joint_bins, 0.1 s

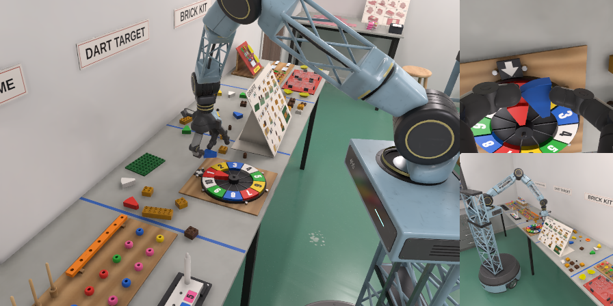R joints 19 58 -31 97 42 37 49, 566 -467 78, -4 -3 -100, -52 -85 4, 31, tips 0 -29 158, 30 106 171, 0 25 160, -30 105 171. Torso joints 631. Base. Camera 521 734 826, -3 -85 -53, -100 0 6

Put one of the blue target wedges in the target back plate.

126 128 123 132 134 130 148 27 128 128 128 128 128 128 128 128 128 128 128 128 128 128 128 128
